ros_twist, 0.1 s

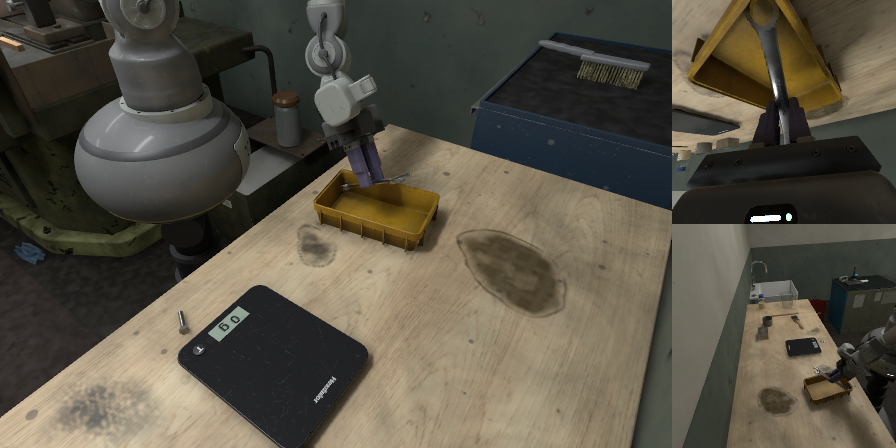R 393 -188 88, 25 -52 -82, 90 43 0, 17. Camera 238 -812 528, 11 75 -65, 99 -15 -1

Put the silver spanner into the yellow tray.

twist: {linear: {x: 0.002, y: 0.003, z: -0.051}, angular: {x: 0.40, y: 0.26, z: 0.04}}
gripper: {position: 0.000}
